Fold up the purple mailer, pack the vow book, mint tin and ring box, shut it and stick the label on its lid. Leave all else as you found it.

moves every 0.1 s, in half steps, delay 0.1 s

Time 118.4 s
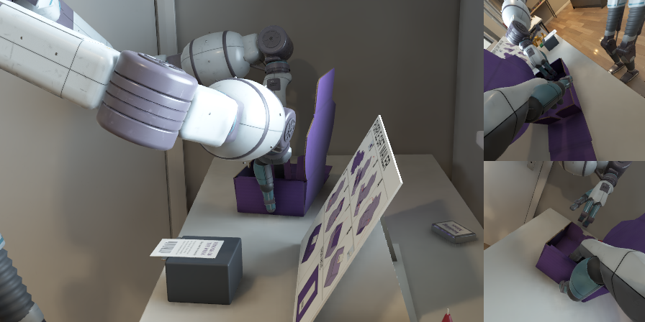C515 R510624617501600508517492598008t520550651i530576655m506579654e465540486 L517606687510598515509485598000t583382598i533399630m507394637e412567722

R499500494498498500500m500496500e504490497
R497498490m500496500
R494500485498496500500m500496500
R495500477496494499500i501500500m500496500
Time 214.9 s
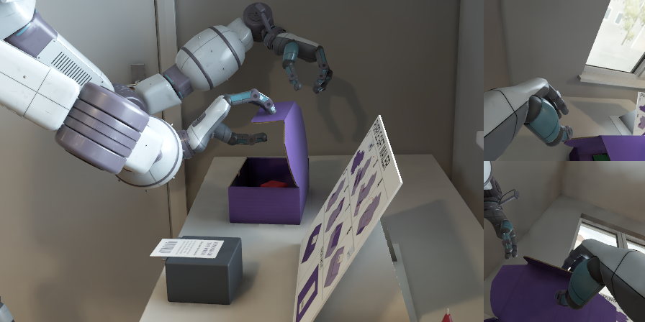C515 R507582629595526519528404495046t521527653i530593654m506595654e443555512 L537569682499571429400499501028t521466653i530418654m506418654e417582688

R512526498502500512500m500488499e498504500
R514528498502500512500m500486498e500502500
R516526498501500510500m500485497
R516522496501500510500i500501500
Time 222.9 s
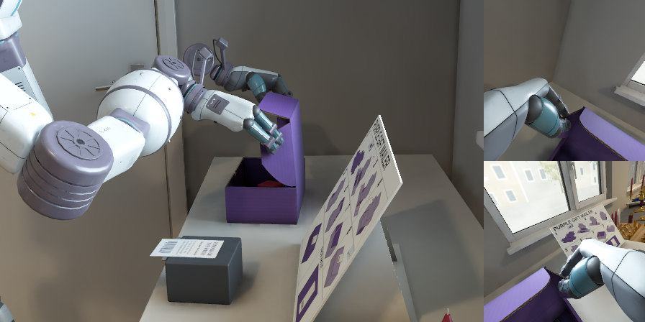C515 R510584602564568536551497414000t523549653i529569655m506567654e432567498 L521584665550568446425503435000t523451653i530431655m506433653e378610661

R495512533499498496500m500501500 L486514470499502496500e466502515
R482522529499496492500 L477522481499504494500t497489496m500500501
R475528524497494490500t498513495m500499499 L474530486497506492500t497488495
R477532521497492490500 L474534486497508490500
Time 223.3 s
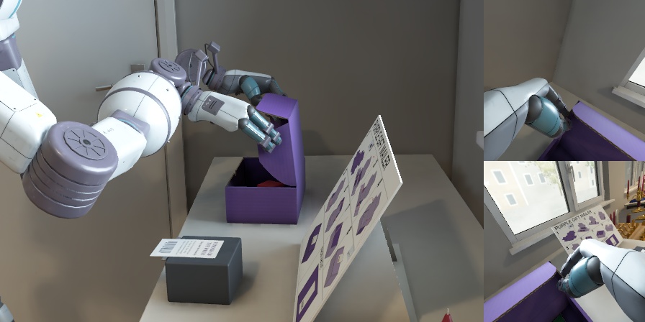C515 R508585606568565534549495413001t525550653i529575656m506567653e432569503 L517585662553566447426506433002t526452653i530426656m506433653e371611663

R478536519499490490500 L476538489499512490500
R478540517497486492500 L479542491499514490500
R482538515497486492500e478520485 L483540492499514490500
R482540513497486492500e466532489 L483542492499514490500
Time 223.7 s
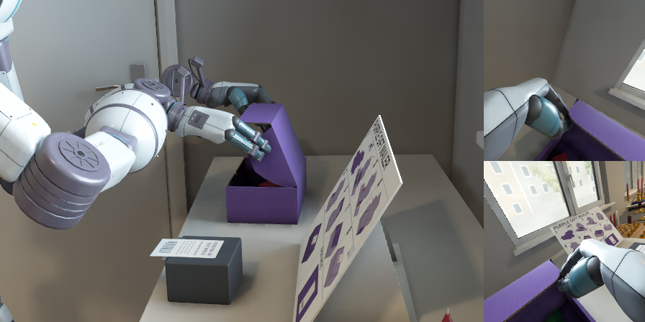C515 R502590607573560534550488414002t525550653i530577656m506568653e428573502 L511590662558560445425513435003t525451653i530424657m506433653e358612662

R484544512497486492500e468530486 L485546494499514492500
R487544510497484492500 L489546493499514492500
R491534507497486490500 L493538495501512492500
R491534505497490492500e474518487 L494536497501510492500
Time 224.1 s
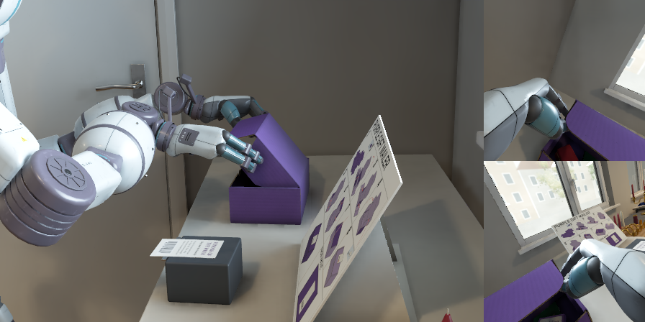C515 R498597608576554537553482417003t526549653i529578657m506567653e422578499 L507597663560555441423519439003t526452653i529423657m506433653e347611666

R488532504497492494500e469526492 L494534499499508492500
R488532504497492496500e471524492 L494534501499506494500
R494524503498492498500e482512490 L498524498500506498500
L502514498
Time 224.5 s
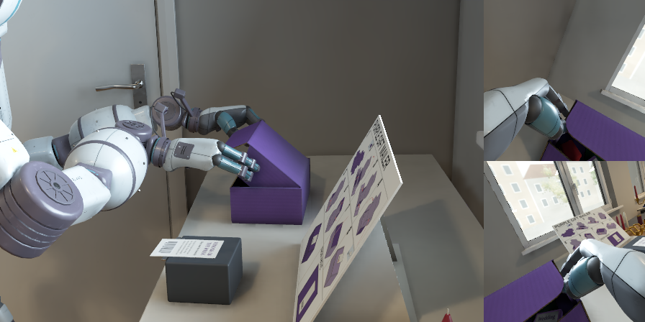C515 R496602608578550537554476419004t526547654i530578657m506566652e417583499 L505602664563550440423525441005t526455653i530425657m506433653e341610670

Rt496516495
hold
R502500500500500500500 L502502500500500500500
hold
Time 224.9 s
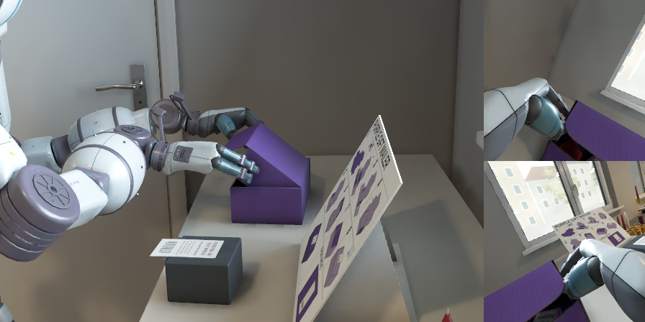C515 R496602608579549538554476419005t526547654i530577657m506566652e416584499 L505602664563549439423525441006t526455654i530425657m506433653e341609671

L502502500i499515495
hold
hold
R500500500500500500500t496517494i500484495 L500500500500500500500
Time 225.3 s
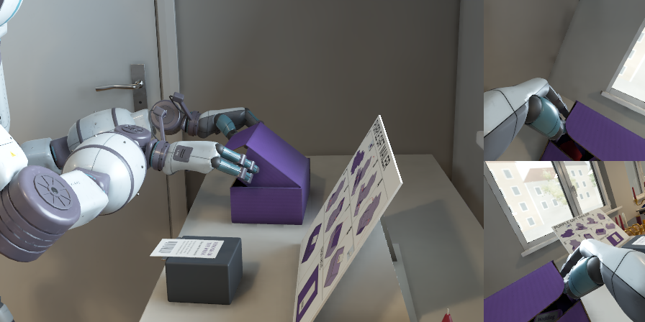C515 R496602607580548536552475418005t525546654i530576656m506566652e416584499 L505602664564548440424526440005t525456654i529426656m506433653e340610668

hold
hold
hold
hold
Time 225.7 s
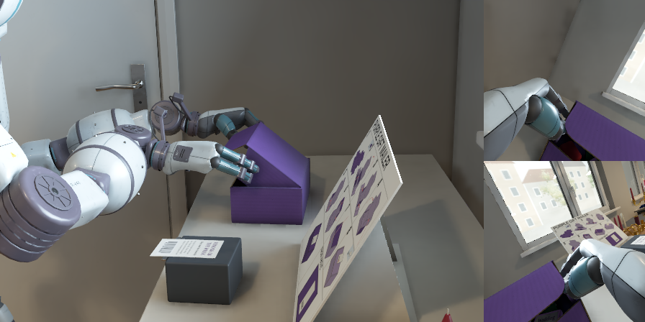C515 R496602607580548535551475417004t525546654i530576656m506566652e415585500 L506602664565547441425526439005t525456654i529426656m506433653e340610667

Rt497514495i499487496 Lt497486496i500512497
Rt499506498i500494499 Lt499494499i500505499
Rt500499500i501500500 Lt500501500i500500499
Ri500501500m500501500 Li500499500m500499500
Rm500502500 Lt500500499i500499500m500498500
Rt499500500i500501500 Lt500500499i500499500
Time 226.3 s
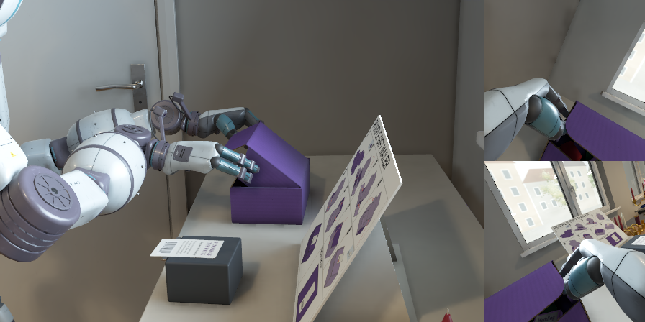C515 R496602607580548536551475418007t526544654i530577657m506566652e415585500 L505602664565548440425526439008t526458654i529425656m506433653e340610668

Rt499498499i500503499m500503500 Lt499502499i500498499m500497500
Rt498493499i500505499m500507501 Lt498506500i500494499m500493501
Rt496490499i500506499m500511502 Lt496508500i500493499m500491501
Rt497494499i500502499 Lt497505500i501497499m500492501
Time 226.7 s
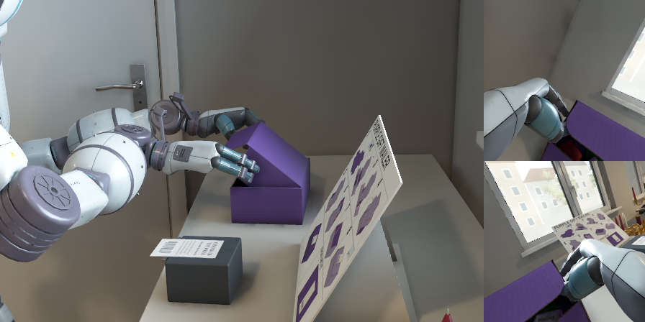C515 R496602607580548536552475418013t525542654i530580656m506570652e416584499 L505602664564548440424526440014t525460653i529422655m506429653e340610668

Rt498498500i500498499 Lt498500500i501501500
Rt499501500i500496500
Ri500497500 Li500502500
R494506501500496502500i500497500 L496504503500504502500t499499500
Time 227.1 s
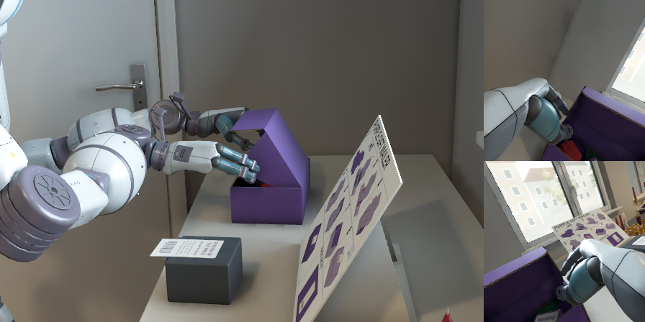C515 R496602607580548536552475418024t522536653i530581655m506579654e416584499 L505602664564548440424526440023t522464653i530419655m506421654e340610668

R486510502499492504500 L490510503503506506500i500502499
R480508499499494504500i500497499 L485508508503506504500
R475502493i500497499 L480502515
R470500486 L477500523
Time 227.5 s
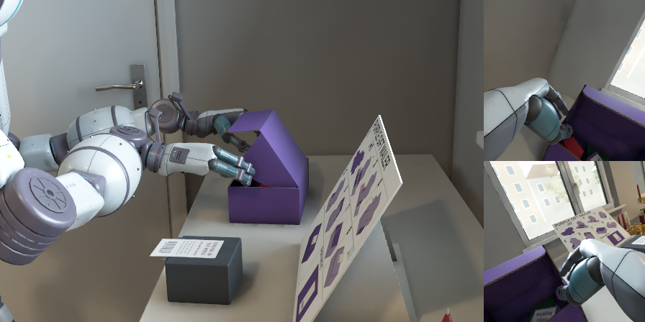C515 R493603607577550539556476420022t522536653i530579655m506579654e414584497 L503604665561550438422525443021t521463653i530421654m506421654e339608673

R467496478i499500500 L476496532
R467490468i500501500e459518469 L480490541
R470484460e458516461 L485482549
R473474451e473500451 L490472556
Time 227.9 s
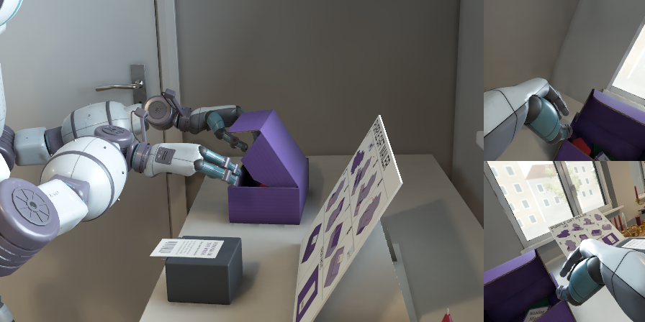C515 R486602602577550539556476420022t522536653i530579654m506579654e409587492 L498602673561550438422525443021t521463653i530421654m506421654e334604680

R478464445e484486444 L494464557
R487472462 L500472540
R494490485 L500490516
hold
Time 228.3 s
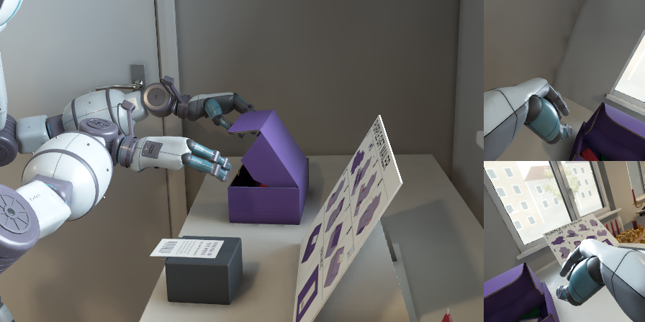C515 R482596592577550539556476420022t522536653i530579654m506579654e405585482 L497596682561550438422525443021t521463653i530421654m506421654e333599691

hold
hold
hold
R507486507497496506500t500497500i500503500m500504500 L497502496502502500500t500497500i500502500m500502500
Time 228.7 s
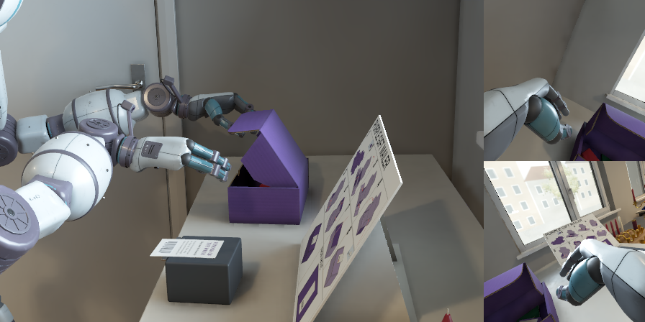C515 R482596592577550539556476420022t522536653i530579654m506579654e404586482 L497596683561550438422525443021t521463653i530421654m506421654e333599691

R514470514494490513500t500494500i500507500m500507500 L497502494506506497500t500494500i500504500m500505500
R521450521491486519500t500491500i500510500m500510500e545466502 L494504489511514492500
R524442525487482524500t500489500i500511500m500511500e557456506 L490506483516520488500t500495500i500504500m500505500
R528436530486480526500t500489500i500511500m500511500e562452511 L487508480518522485500t500495500i500504500m500505500
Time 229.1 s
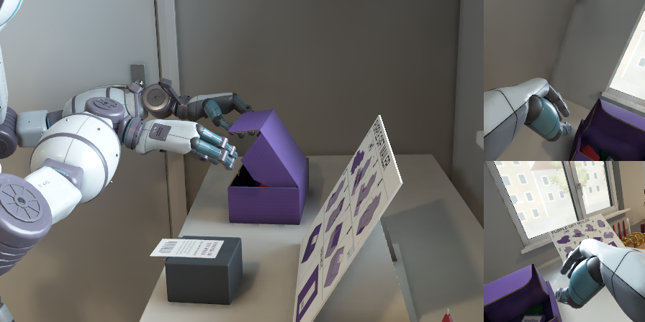C515 R485589596568560542564478426038t521529653i530587654m506587654e409582482 L496596680558552437419531451012t521458653i530425654m506426654e331596696

R528444530484480529500t500489500i500511500m500511500e561452518 L487508480520524485500t500495500i500504500m500505500e499416605
R528448528486482528500t500489500i500511500m500511500e558452522 L487508480520524485500t500495500i500504500m500505500e504438572
R528456526487482526500t500488500i500511500m500511500e554454523 L487510482520522485500t500495500i500504500m500505500e504488516
R530462528487480526500t500488500i500511500m500511500e552454525 L487510480520524485500t500496500i500504500m500505500e501530467
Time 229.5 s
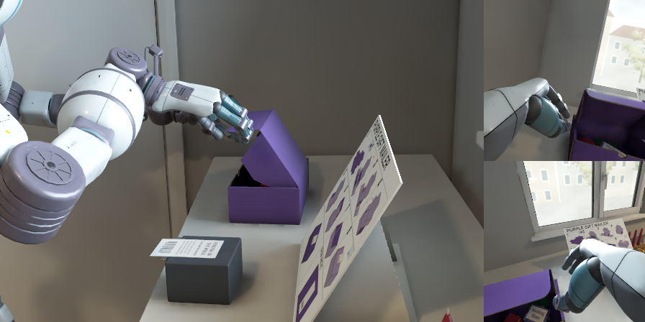C515 R490578602548577542577485438066t521516653i530601654m506601654e422572486 L493599676553555436416546471001t522452654i530430654m506432654e330581715

R530464530486480528500t500489500i500510500m500510500e553454531 L487508478520526485500i500505500
R533466532486480528500i500506500e551450535 L487508478522526485500t500497499i500501500m500501500
R533474534486480528500e548454538 L485512478522526483500t500494498i500503499m500501499
R533476534488482528500e546454542 L485510480522524483500t501491497i500505498m500502499
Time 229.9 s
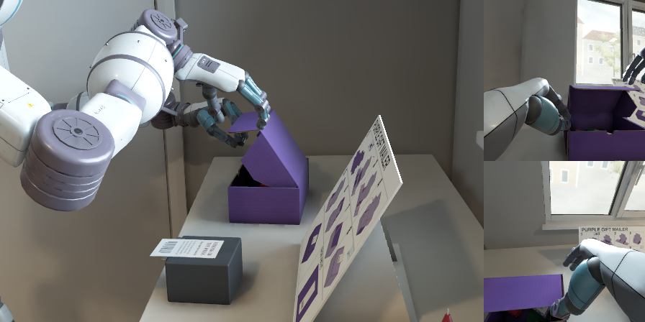C515 R496571609525589539588496452089t521503654i530612655m506613654e434562493 L490601671548560436419559494000t522449653i530433655m506436654e331588707

R535480533488482530500 L485514480522524485500t501487496i499508497m500504498
R535486535488480528500 L487514478522526485500t500495499i499503499m500501500
R536490537488480528500e543442546 L487514478520526485500t500498499i500502499
R536496539488482528500e547426544 L485516480520526487500t500499499i500501499
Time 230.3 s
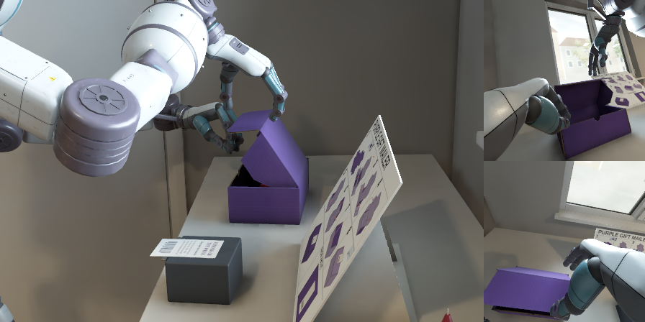C515 R502568617500595532593512465090t521503653i530613655m506613654e443552503 L487604666544565438429567519000t521447653i530433655m506437654e334593702

R538494539488482528500e542430553 L485516480522524487500
R538502539488480528500e531448564 L485518478522524485500
R538506541488480528500 L485520478522526485500i500502500
R538508543488482528500 L487520478522526487500t501497500i500503500
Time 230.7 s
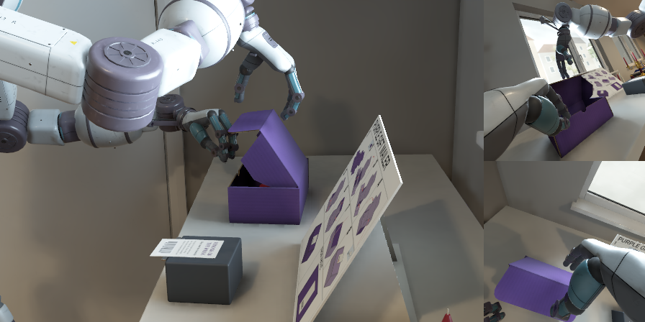C515 R509568625475595520593530477090t521503653i530613655m506613654e452538515 L483608662541570441442570542000t521448653i530432654m506437654e337593702

R536512543489482526500e520450582 L489522477520524487500
R523522537493486519500e516450558 L497524476515518490500t501497499
R508532525494490513500e511462533 L505526475509510493500t500498499i500502499
R491540511e505480507 L511526476506506497500
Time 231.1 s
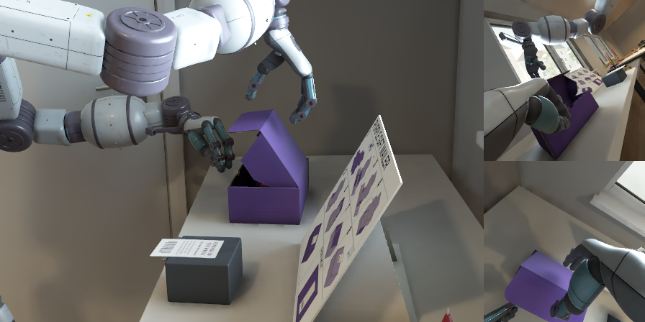C515 R514572633456589509588545485090t521503653i530613655m506613654e456528532 L482613657539574445456567559000t521448653i530433655m506436654e341593703

R482538504e502488488 L517526477t500497499
R480536501e503486481 L519522479
R482538501e504486483 L514526482
R490522501e503490490 L511514490
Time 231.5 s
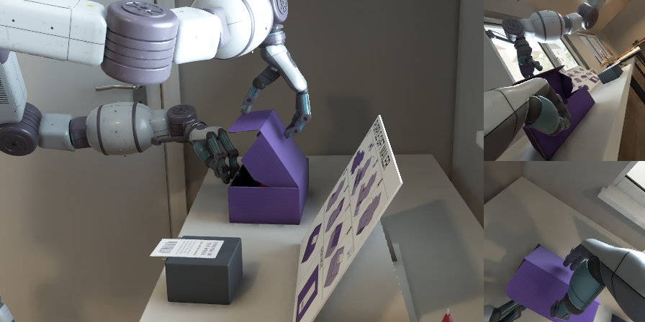C515 R510580634455589507588546485090t521503653i530613655m506613654e457524532 L485619652538574445457567561000t521448653i530433655m506437654e345595701

Re501496496
hold
hold
hold
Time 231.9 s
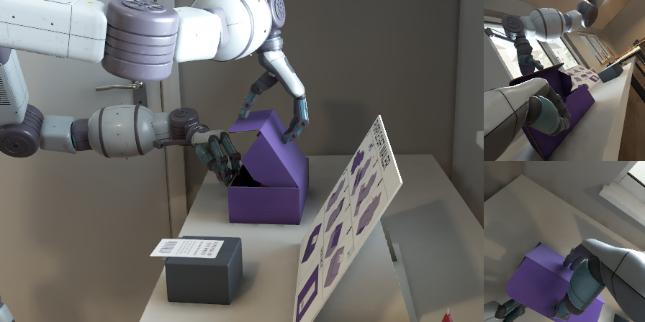C515 R510582634455589507588546485090t521503653i530613655m506613654e458523531 L486620652538574445457567561000t521448653i530433655m506437654e346596700

hold
R498502500t500502500i500497500m500497500e502492498 L502502498
R496504501500498498500t500506500i500493500m500493500e503486495 L504502497500498500500
R496502501t500509500i500490500m500490500e501490496
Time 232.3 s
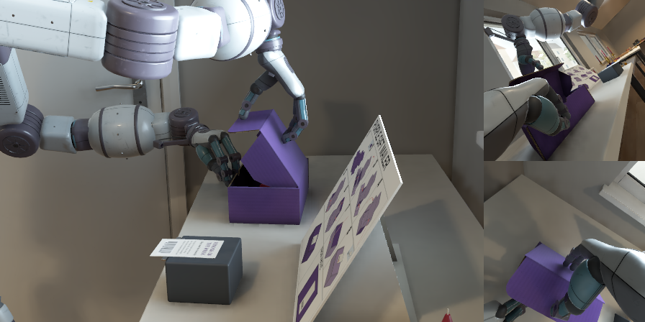C515 R509582634455589507588546486087t521503653i530611654m506612654e458522530 L486620651538574445457567561000t521448653i530433655m506437654e346596700

R496502501499500496500t500511500i500489500m500489500
R494504501499500494500t500510500i500501500m500501500
R494506501499500492500t500501500i500499500m500501500
R492510501498500484500t500501500i500499500m500501500
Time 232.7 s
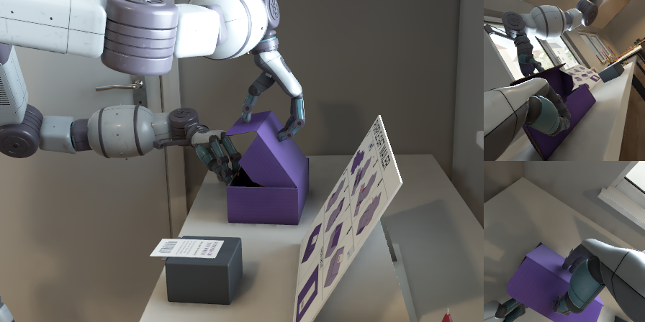C515 R509583634459591506590542486070t521514653i530604655m506605654e458521529 L486620651539574446457567561000t521448653i530433655m506437654e346596699

R490512501497500478500t500502500i500494500m500496500
R486512502497500476500i500495500m500495500
R486512502495500477500t500504500i500495500m500496500
R488514502495500477500t500504500i500495500m500496500
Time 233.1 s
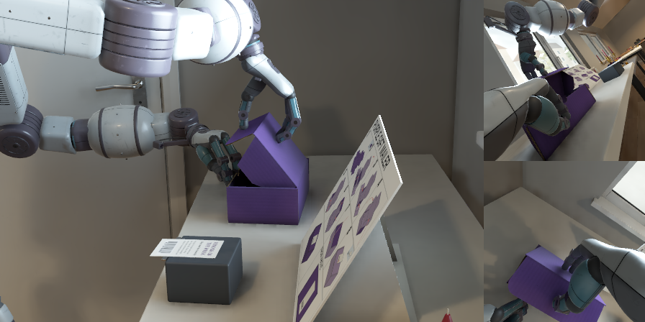C515 R507585635474596505595527485065t522515653i530600655m506602654e458521526 L486620651539574446457567561000t521448653i530433655m506437654e346596699

R490516501497500476500t500505500m500497500e501496496
R492516501497500476500i500496500m500497500
R492514501495500477500t500505500i500496500m500497500
R492516501495500477500t500505500i500496500m500497500
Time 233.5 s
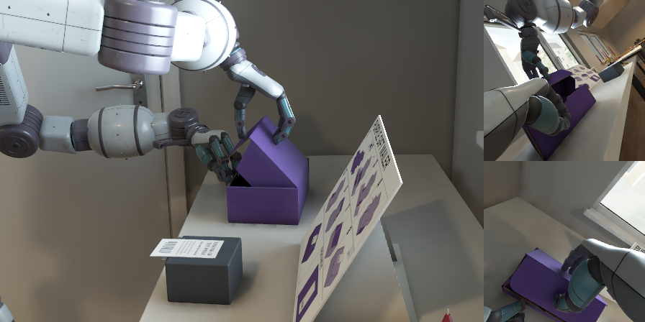C515 R505588635491600502598509485058t522518654i530595655m506598654e458521525 L486620651539574446457567561000t521448653i530433655m506437654e346596699

R494516501495500477500t500506500m500497500
R494516501497500476500t500506499i500496500m500497500
R496514501497500476500m500497500
R496514501496500482500t500505499i500496499m500497499
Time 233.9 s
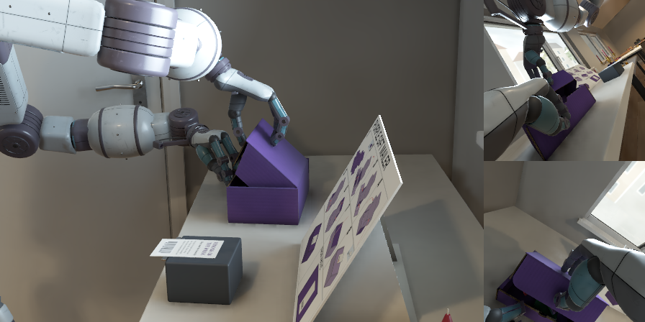C515 R504591635509600499598491485051t521522653i530592655m506594654e458522526 L486620651539574446457567561000t521448653i530433655m506437654e346596699

R496512501497500490500t500505500i500496500m500497500e497516505
R498510500499502494500
R496512501499500492500t500502500i500497500
R492518501496500486500t501501500i500499500e493528505
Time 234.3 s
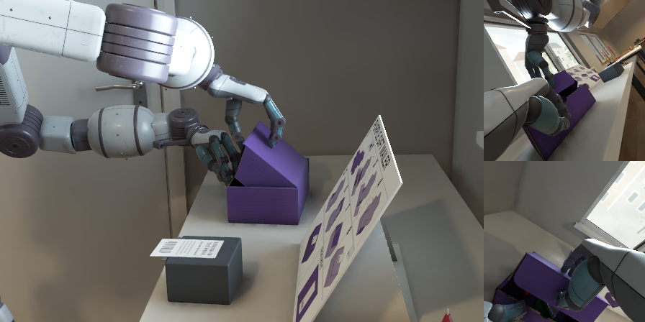C515 R504593635517599498597483484046t521524653i530590655m506591654e457524527 L486620651539574446457567561000t521448653i530433655m506437654e346596699

R486524502495500480500t501500500m500501500e485554506
R484530502495500477500e481564507
R486530502495500477500i500500499e479564509
R488532502495500477500t499500500e477564509
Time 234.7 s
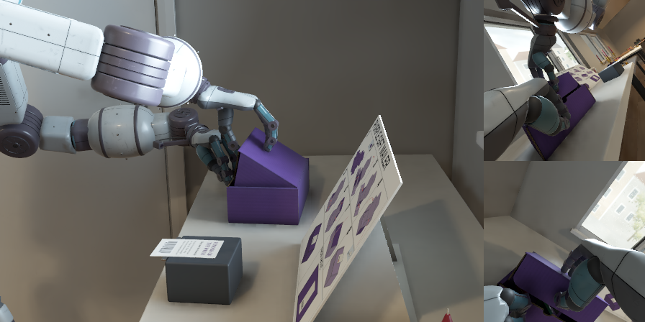C515 R501597636532595495594468485048t522523653i530590655m506592654e455533528 L486620651539574446457567561000t521448653i530433655m506437654e346596699

R488530502497502480500e475562506
R492520499500502500500e477554497
R498512498503500520500t501500500i500500501e484534490
R500508498504500532500t501501500e492514489
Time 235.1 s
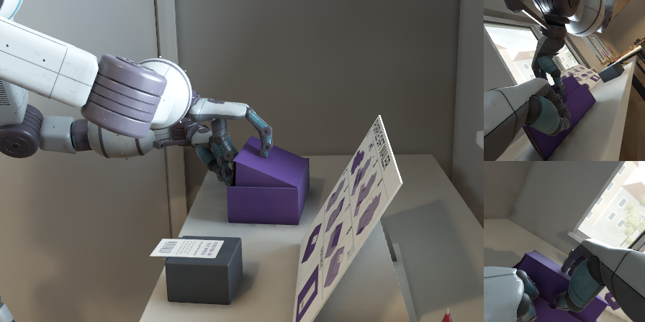C515 R499601636537593494592463485051t521521653i530591654m506593654e450545528 L486620651539574446457567561000t521448653i530433655m506437654e346596699

R500508498505500536500t500501500i500499500e497506490
R498510498505500538500i500503500m500501500e497508492
R500510498507500537500t500499500i500505500m499502500e497508494
R500506500506500529500i499505500e498504498
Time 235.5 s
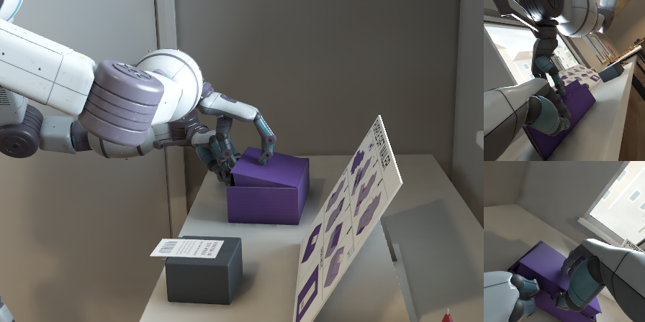C515 R498603636512599498598488485052t521522653i530593655m506595654e449548526 L486620651539574446457567561000t521448653i530433655m506437654e346596699

R502504500502500516500
Rt500499500
R500502500
R500500500
hold
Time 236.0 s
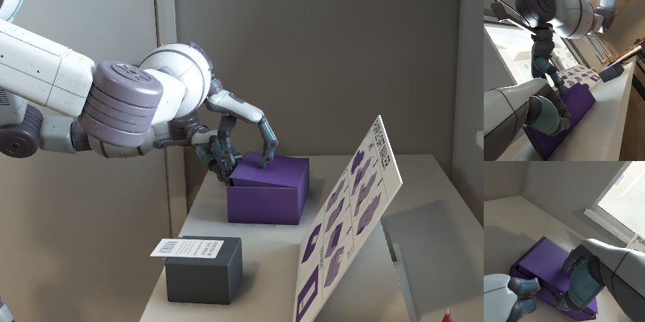C515 R497603636502600499599498485056t521521653i529597655m505597654e448548526 L486620651539574446457567561000t521448653i530433655m506437654e346596699

Ri500499500
Rm501498500
Ri501498500
R500502500501500504500
R502504500504500512500i500499500
R502508502505500520500 L499496504
R502512500505500522500 L492484513
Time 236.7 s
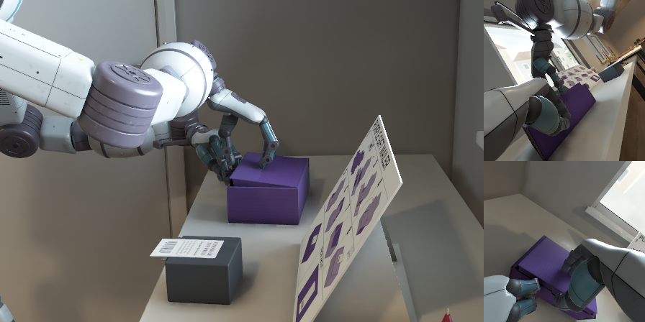C515 R497603636497600501599503484055t521521653i530596655m506595654e448548526 L486620651539574446457567561000t521448653i530433655m506437654e346596699

R500512500503500518500 L485464524502498502500
R500512500502500512500m500501500 L483442535507492507500
R498508500501500506500 L485424540514484512500
R500506500501500504500 L489422536517478518500
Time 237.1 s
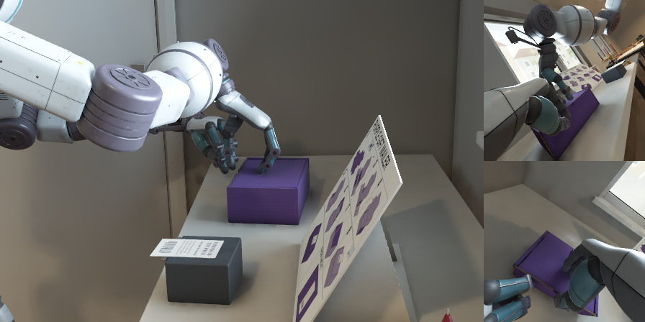C515 R497605636486599503598515484055t521521653i529596655m506595654e448550527 L483611657538578450452563561000t521448653i530433655m506437654e343592705

R500506500501500504500i501498500 L494426531519476518500
R500508500501500504500 L500432526518478516500
R500510500 L501440522516482514500
L500460516510486511500
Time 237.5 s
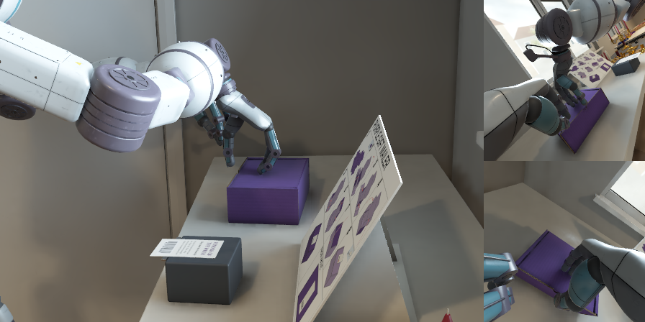C515 R497605636484599503597516484055t521521653i530595654m506596654e447550527 L482595664534588468435547560000t521448653i530433655m506437654e340576722

Ri500499500 L499478510505492505500
hold
hold
L502500500500500500500
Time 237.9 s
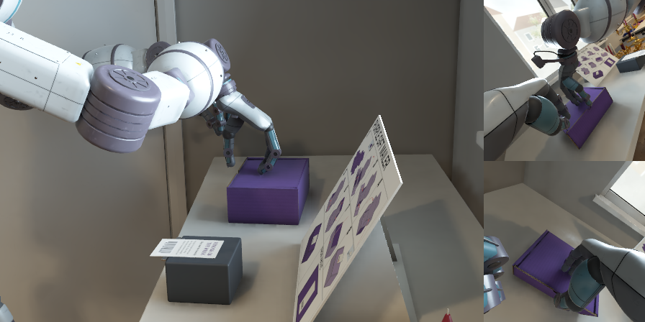C515 R498605636485599503598516484054t521521653i530595654m506596654e447550527 L481591666532591473430542558000t521448653i530433655m506437654e341570727

hold
hold
R498490500
R498470500i500500501e510480501
R500450502
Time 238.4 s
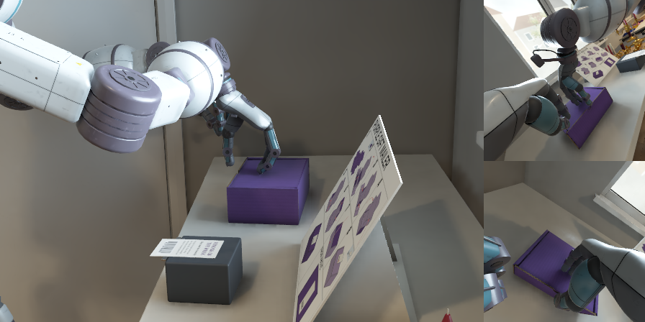C515 R497604636484599503597516485054t521521653i530594654m506596654e448550527 L482592666532591473430542558000t521448653i530433655m506437654e341570727

R500442500i500501500
R498452500
R500462500
R500482500
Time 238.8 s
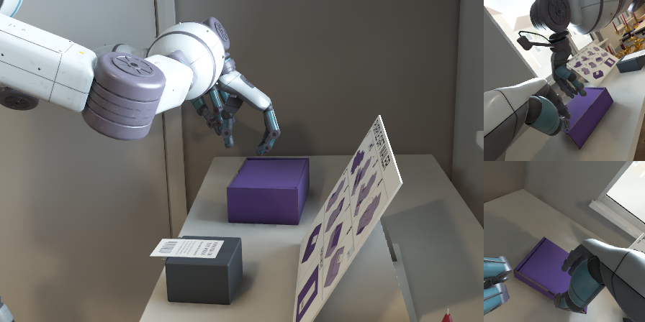C515 R497593636484599503597517485055t521521653i530595655m506596654e450545527 L482591666533591473430542558000t521448653i530433655m506437654e341570728

R502494500
hold
R500500500
hold
Rt500496501i499505501m500494498
Rt500486502i497516502m500476485
